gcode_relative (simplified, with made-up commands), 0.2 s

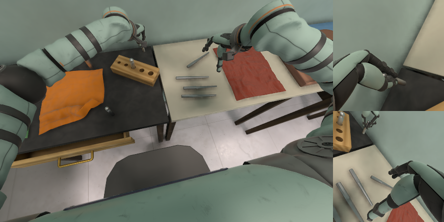R 451 -261 944, 0 0 -100, 99 17 0, 81, tips 13 -10 103, 18 89 104, 3 90 105. L 654 -31 869, 14 -7 -99, -88 45 -16, 2, tips 13 -31 104, 20 -42 106, 5 -49 106. Base. Camera 150 -17 1295, 36 -11 -93, -21 -98 4

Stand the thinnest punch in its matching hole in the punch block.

T1 G91 G1 X0.0 Y-0.4 Z-0.1
T2 G91 G1 X-11.5 Y36.0 Z11.0 A0.1 B0.4 C0.1 S0.0
